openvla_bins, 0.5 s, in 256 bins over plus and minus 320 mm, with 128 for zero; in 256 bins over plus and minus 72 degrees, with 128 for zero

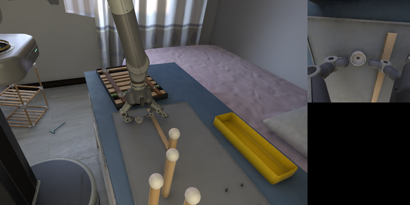R -68 75 872, -2 81 59, 94 -18 28, 43, tips 0 -35 158, 30 121 160, 0 32 160, -30 123 159. Base. Camera 1366, 7 -82 -57

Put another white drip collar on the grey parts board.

116 101 133 129 125 125 72 128 128 128 128 129 128 128 128 128 128 128 128 128 128 128
